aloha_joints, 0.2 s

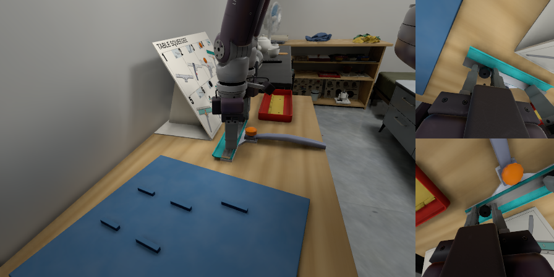R joints -1 50 36 77 0 18 -168, 457 -186 34, -1 0 -100, 19 98 0, 32. L joints -31 55 31 69 0 24 55, 435 -37 34, 1 0 -100, 40 -91 0, 33. Torso joints 803. Base. Camera 261 425 314, 40 -78 -48, -90 -44 -4
[-0.544, 0.967, 0.545, 1.204, -0.006, 0.418, 0.966, 0.35, -0.010, 0.870, 0.624, 1.345, -0.006, 0.308, -2.939, 0.34, 0.803, 0.000, 0.000, 0.000]

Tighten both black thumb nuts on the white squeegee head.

[-0.546, 0.971, 0.543, 1.200, -0.006, 0.420, 0.968, 0.21, -0.010, 0.870, 0.624, 1.345, -0.003, 0.309, -2.940, 0.21, 0.803, 0.000, 0.000, 0.000]
